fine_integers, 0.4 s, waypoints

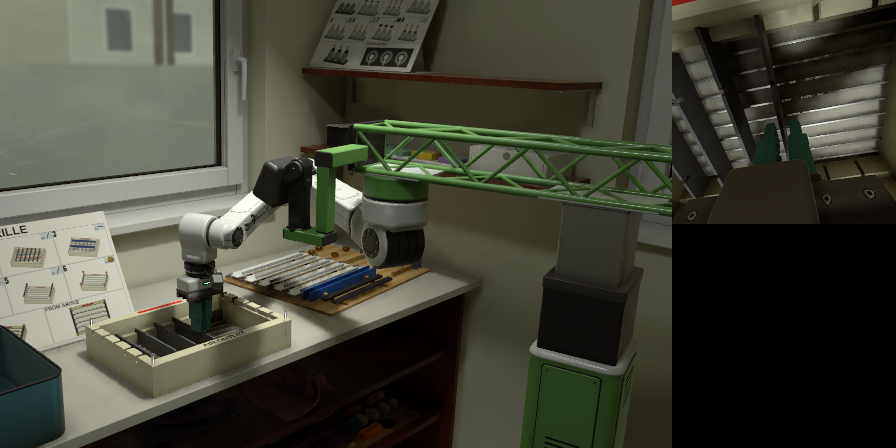R 712 196 58, 0 0 -100, -20 -98 0, 14. Base. Camera -322 1280 678, 51 -82 -25, -84 -54 3
71237,19567,5767,-31249,3171,1,1423,0,0,0

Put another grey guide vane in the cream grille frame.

70892,12939,10100,-31296,2390,122,1423,1,-1,-4
